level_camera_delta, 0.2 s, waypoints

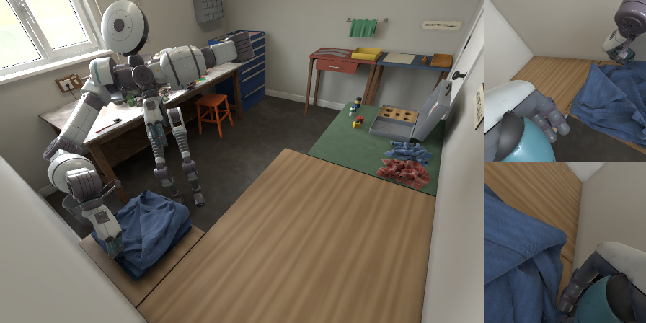R -518 719 433, -19 97 -18, 69 -1 -73, 0, tips 22 50 149, 29 70 152, 6 71 152. L -401 517 826, 0 100 0, -40 0 92, 70, tips 21 -13 153, 30 -103 154, 6 -103 154. Base. Camera 797, -5 63 77, 100 8 0

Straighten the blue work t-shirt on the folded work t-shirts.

R500500500t502520492i500484495m500492498 L500500501500500500501t500500500i500500500m500500500 B500500500
